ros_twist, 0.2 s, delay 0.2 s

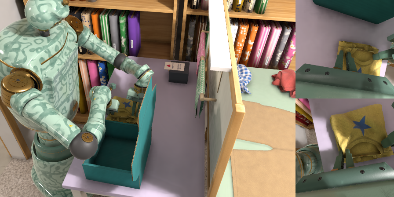R 332 17 33, 1 43 -90, 100 -2 0, 8. L 456 22 38, -16 -32 -93, -99 8 14, 11. Base. Camera 668 -867 944, -13 74 -66, 99 17 0

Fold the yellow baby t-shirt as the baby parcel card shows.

right_twist: {linear: {x: -0.007, y: -0.001, z: -0.001}, angular: {x: 0.00, y: 0.00, z: 0.00}}
right_gripper: {position: 0.030}
left_twist: {linear: {x: 0.007, y: -0.002, z: 0.000}, angular: {x: -0.01, y: 0.02, z: 0.00}}
left_gripper: {position: 0.030}
cmd_vel: {linear: {x: 0.000, y: 0.000}, angular: {z: 0.00}}
